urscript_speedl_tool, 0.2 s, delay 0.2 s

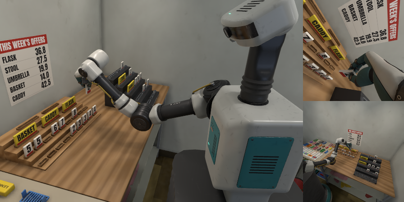R -296 395 923, 7 85 52, -96 -7 25, 3, tips 15 37 124, 24 55 126, 6 55 125, -10 43 56, -22 42 51. Base. Camera 619, 4 44 89, 100 -9 0

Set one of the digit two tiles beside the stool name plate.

speedl(in_tool([-0.225, 0.000, 0.068, -0.01, -0.02, 0.00]), a=5)
rq_move(255)
set_thumb([0.000, 0.000, 0.000])
set_index([0.000, 0.000, 0.000])
set_middle([0.000, 0.000, 0.000])
set_ring([0.000, 0.000, 0.000])
set_little([0.000, 0.000, 0.000])
set_base([0.000, 0.000, 0.00])
